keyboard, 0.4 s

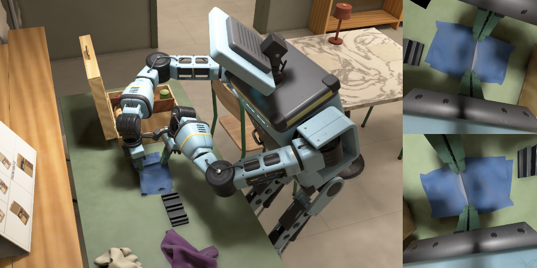R -192 1143 1231, 14 99 4, 36 -1 -93, 2. L -105 1139 1265, -35 93 -14, -37 0 93, 2. Base. Camera 1192, 2 62 78, 100 -3 0

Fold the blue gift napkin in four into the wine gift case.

R> r16 z3 L> r13 z3
